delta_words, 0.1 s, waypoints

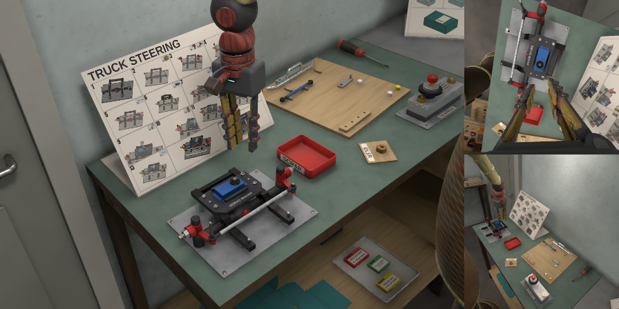R -18 591 818, 0 100 -1, -85 1 53, 30. Base. Camera 1621, -4 61 79, 100 7 0

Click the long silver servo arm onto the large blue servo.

R right 16 away 24 ccw 10 B501500500
